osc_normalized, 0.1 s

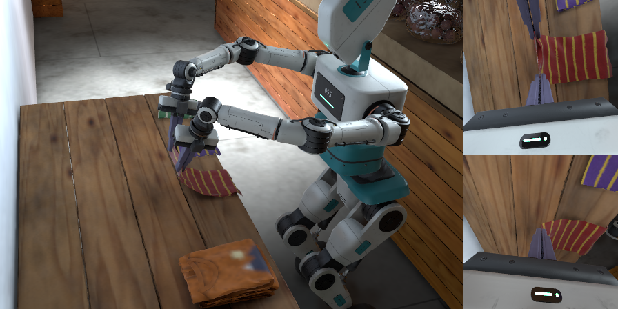R 672 -50 921, 24 33 -91, -97 -1 -25, 2. L 672 71 923, 25 -32 -91, -97 -1 -26, 3. Base. Camera 998 1445 1864, -29 -80 -53, -95 31 6

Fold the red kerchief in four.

[0.020, 0.003, 0.001, -0.002, -0.006, 0.000, 0.99, 0.019, 0.001, -0.001, -0.004, -0.007, -0.001, 0.99, 0.000, 0.000, 0.000]
